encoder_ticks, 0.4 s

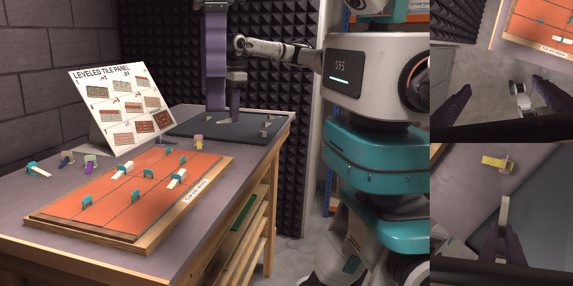R joints 78 91 -67 120 -84 99 20, 333 -420 986, 0 0 -100, 18 -98 0, 14. L joints 140 41 -116 83 124 -103 37, 457 268 1192, 0 0 -100, 0 -100 0, 128. Torso joints 365. Base. Camera 490 768 1277, -7 -95 -31, -100 8 -1
2931,3078,1289,3413,1090,3176,2271,14,3635,2511,723,2988,3464,875,2473,128,365,0,0,2048

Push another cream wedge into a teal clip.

2991,2866,1239,3366,1061,3203,2278,0,3636,2511,723,2989,3465,875,2473,128,365,0,0,2048
